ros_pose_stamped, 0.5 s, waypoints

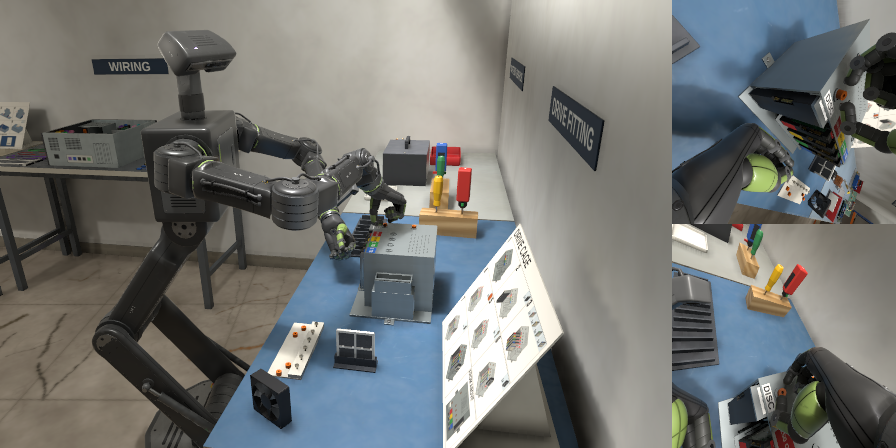R 524 -20 158, -1 1 -100, 82 58 0, 8, tips 18 31 107, 18 63 108, 7 44 72, -10 41 61, -22 40 56. L 408 -63 111, -1 -100 4, -53 4 85, 0, tips 15 -44 124, 22 -54 126, 4 -50 125, -13 -51 121, -28 -53 109. Base. Camera 457 -1319 676, -5 93 -37, 100 4 -3
right_pose: {position: {x: 0.5245, y: -0.0198, z: 0.1582}, orientation: {x: -0.459, y: -0.888, z: -0.004, w: 0.006}}
right_gripper: {position: 0.0077}
right_thumb: {thumb_x: 0.0177, thumb_y: 0.0305, thumb_z: 0.1067}
right_index: {index_x: 0.0179, index_y: 0.0630, index_z: 0.1079}
right_middle: {middle_x: 0.0066, middle_y: 0.0435, middle_z: 0.0718}
right_ring: {ring_x: -0.0097, ring_y: 0.0414, ring_z: 0.0612}
right_little: {little_x: -0.0219, little_y: 0.0404, little_z: 0.0564}
left_pose: {position: {x: 0.4078, y: -0.0626, z: 0.1106}, orientation: {x: 0.663, y: -0.197, z: 0.196, w: 0.695}}
left_gripper: {position: 0.0000}
left_thumb: {thumb_x: 0.0149, thumb_y: -0.0440, thumb_z: 0.1239}
left_index: {index_x: 0.0215, index_y: -0.0539, index_z: 0.1259}
left_middle: {middle_x: 0.0044, middle_y: -0.0504, middle_z: 0.1253}
left_ring: {ring_x: -0.0128, ring_y: -0.0508, ring_z: 0.1215}
left_little: {little_x: -0.0277, little_y: -0.0529, little_z: 0.1093}
base: {forward: 0.0000, left: 0.0000, turn_left: 0.000}

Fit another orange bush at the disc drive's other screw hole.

right_pose: {position: {x: 0.5241, y: -0.0204, z: 0.1665}, orientation: {x: -0.459, y: -0.888, z: -0.004, w: 0.005}}
right_gripper: {position: 0.0073}
right_thumb: {thumb_x: 0.0177, thumb_y: 0.0309, thumb_z: 0.1064}
right_index: {index_x: 0.0180, index_y: 0.0630, index_z: 0.1078}
right_middle: {middle_x: 0.0066, middle_y: 0.0433, middle_z: 0.0737}
right_ring: {ring_x: -0.0097, ring_y: 0.0402, ring_z: 0.0651}
right_little: {little_x: -0.0208, little_y: 0.0391, little_z: 0.0592}
left_pose: {position: {x: 0.4078, y: -0.0626, z: 0.1106}, orientation: {x: 0.663, y: -0.197, z: 0.195, w: 0.695}}
left_thumb: {thumb_x: 0.0148, thumb_y: -0.0477, thumb_z: 0.1227}
left_index: {index_x: 0.0210, index_y: -0.0521, index_z: 0.1254}
left_middle: {middle_x: 0.0045, middle_y: -0.0496, middle_z: 0.1249}
left_ring: {ring_x: -0.0128, ring_y: -0.0507, ring_z: 0.1215}
left_little: {little_x: -0.0277, little_y: -0.0531, little_z: 0.1093}
base: {forward: 0.0000, left: -0.0001, turn_left: 0.000}
